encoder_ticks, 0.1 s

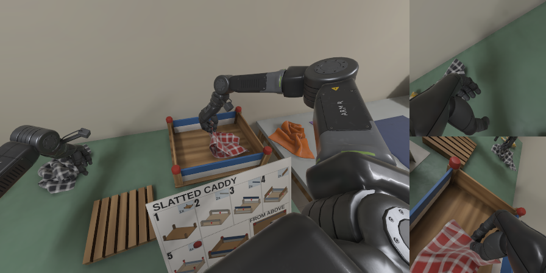R joints 104 50 -122 80 121 -57 -53, 505 -310 147, -9 -26 -96, 33 90 -27, 0, tips 15 37 125, 22 50 126, 9 51 126, -13 47 122, -28 49 109. L joints 68 34 -68 72 58 -75 35, 588 223 109, -26 0 -96, -96 1 26, 50, tips 15 -14 124, 21 -79 125, 4 -79 125, -13 -80 122, -28 -82 109. Torso joints 391. Base. Head -28 45. Camera 65 -39 626, 62 -33 -71, -47 -88 0
3235,2617,659,2957,3422,1402,1448,0,15,37,125,22,50,126,9,51,126,-13,47,122,-28,49,109,2827,2437,1273,2870,2707,1194,2446,50,15,-14,124,21,-79,125,4,-79,125,-13,-80,122,-28,-82,109,391,0,0,2048,1730,2561

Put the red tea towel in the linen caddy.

3224,2598,658,2952,3415,1407,1458,0,20,74,106,18,28,114,4,40,120,-13,47,122,-27,49,109,2827,2437,1273,2870,2707,1194,2446,50,15,-14,124,21,-78,125,4,-79,125,-13,-80,122,-28,-82,109,391,0,0,2048,1731,2561
